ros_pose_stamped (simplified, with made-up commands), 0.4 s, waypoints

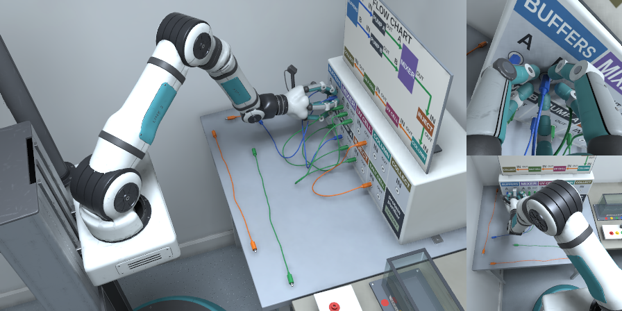R 729 274 162, 98 -6 -19, -12 -95 -30, 30, tips 0 -23 147, 21 -7 146, 13 18 147, -13 18 147, -22 -7 146. Camera 163 -770 1170, 16 68 -72, 94 -33 -10
pose: {position: {x: 0.7294, y: 0.2740, z: 0.1621}, orientation: {x: -0.758, y: 0.143, z: -0.631, w: 0.080}}
gripper: {position: 0.0299}
thumb: {thumb_x: 0.0000, thumb_y: -0.0234, thumb_z: 0.1467}
index: {index_x: 0.0209, index_y: -0.0070, index_z: 0.1463}
middle: {middle_x: 0.0135, middle_y: 0.0183, middle_z: 0.1467}
ring: {ring_x: -0.0132, ring_y: 0.0184, ring_z: 0.1467}
little: {little_x: -0.0217, little_y: -0.0071, little_z: 0.1464}

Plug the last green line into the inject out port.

pose: {position: {x: 0.6689, y: 0.2784, z: 0.1767}, orientation: {x: -0.876, y: 0.133, z: -0.461, w: 0.053}}
gripper: {position: 0.0297}
thumb: {thumb_x: 0.0000, thumb_y: -0.0230, thumb_z: 0.1464}
index: {index_x: 0.0219, index_y: -0.0074, index_z: 0.1467}
middle: {middle_x: 0.0138, middle_y: 0.0186, middle_z: 0.1465}
ring: {ring_x: -0.0136, ring_y: 0.0190, ring_z: 0.1465}
little: {little_x: -0.0215, little_y: -0.0073, little_z: 0.1467}
